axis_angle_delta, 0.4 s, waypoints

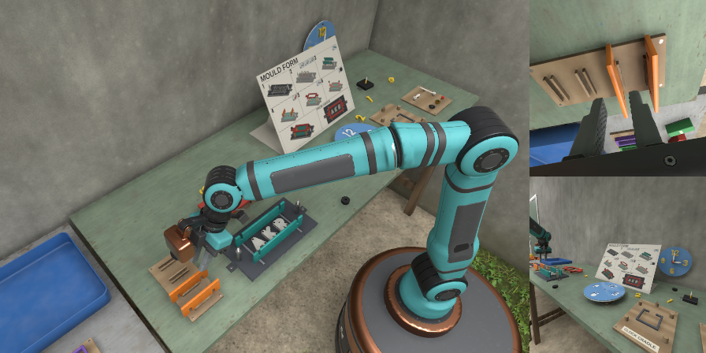R 473 620 98, 1 41 -91, -100 -2 -2, 25. Camera 16 838 910, 50 -48 -72, -68 -73 1

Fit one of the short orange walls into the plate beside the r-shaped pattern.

position: 0.2 1.8 -0.8; rotation: 0.63 0.73 0.26 1.1
